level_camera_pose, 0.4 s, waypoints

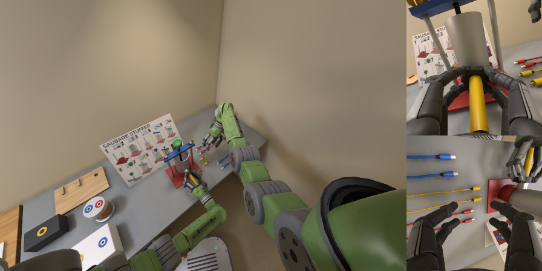R 48 686 526, -29 93 -21, -74 -36 -56, 59, tips 18 -38 147, 18 37 147, -18 38 147, -18 -38 147. L -83 750 355, -59 0 80, 77 30 57, 25, tips 20 22 146, 18 -19 146, -18 -18 145, -18 24 145. Base. Camera 827, 0 75 66, 100 0 0
R512672382471593479426464444059t500500500i500500500m500500500r500500500 L479687339441500580577530557025t500500500i500500500m500500500r500500500 B500500500

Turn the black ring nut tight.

L479687339441500581577530557010t499485495i501523490m501519492r501480493
